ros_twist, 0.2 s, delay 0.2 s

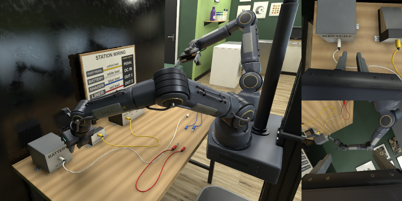R 395 -70 1167, -16 94 -31, -93 -4 36, 110. L 571 568 918, 49 -3 -87, -7 -100 0, 24. Base. Camera -54 914 1398, 53 -75 -39, -82 -57 -1

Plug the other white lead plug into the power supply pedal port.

right_twist: {linear: {x: 0.000, y: 0.000, z: 0.000}, angular: {x: 0.00, y: 0.00, z: 0.00}}
right_gripper: {position: 0.110}
left_twist: {linear: {x: -0.072, y: -0.235, z: -0.001}, angular: {x: 0.01, y: -0.02, z: -0.48}}
left_gripper: {position: 0.024}
cmd_vel: {linear: {x: 0.000, y: 0.000}, angular: {z: 0.00}}
